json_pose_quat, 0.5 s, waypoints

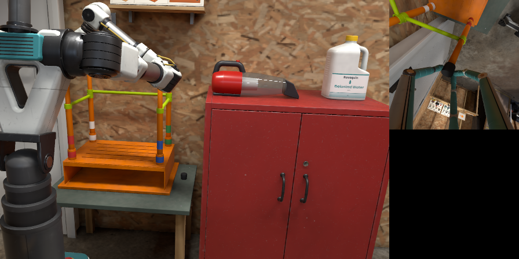R 547 128 994, 11 61 -78, -98 20 1, 16, tips 0 -37 201, 3 0 197, -3 0 197. Base. Camera -821 -520 1154, 96 6 -28, 7 -100 3
{"arm": {"position": [0.547, 0.128, 0.994], "rotation": [0.252, -0.597, 0.732, 0.212], "gripper": 0.016, "thumb": [0.000, -0.037, 0.201], "index": [0.003, 0.000, 0.197], "middle": [-0.003, 0.000, 0.197]}, "base": [0.000, 0.000, 0.000]}

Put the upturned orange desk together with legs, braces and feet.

{"arm": {"position": [0.547, 0.128, 0.978], "rotation": [0.251, -0.597, 0.732, 0.212], "gripper": 0.020, "thumb": [0.000, -0.014, 0.196], "index": [-0.008, -0.014, 0.190], "middle": [0.008, -0.017, 0.189]}}
